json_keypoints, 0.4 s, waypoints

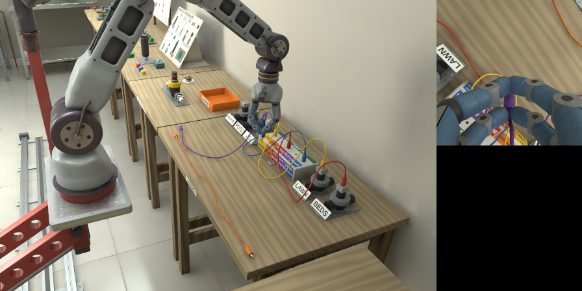R 794 -56 1050, -6 -8 -100, -77 64 0, 0, tips 18 -4 144, 18 5 145, -18 8 147, -18 -9 146. Base. Camera 240 -952 1602, 35 78 -51, 92 -40 2
{"arm": {"points": [801.2, -46.4, 1169.1, 802.0, -62.0, 1049.7, 786.7, -49.1, 1049.6], "thumb": [18.3, -3.6, 144.5], "index": [18.4, 5.2, 144.9], "middle": [-18.4, 8.3, 146.5], "ring": [-18.4, -8.5, 146.4]}, "base": [0.0, 0.0, 0.000]}

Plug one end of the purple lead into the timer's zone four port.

{"arm": {"points": [852.5, -41.1, 1159.3, 884.8, -30.9, 1043.7, 873.1, -14.7, 1043.6], "thumb": [18.3, 27.5, 120.7], "index": [18.4, -37.8, 106.7], "middle": [-18.4, -39.6, 105.4], "ring": [-18.4, 39.3, 105.3]}, "base": [0.0, 0.2, 0.000]}
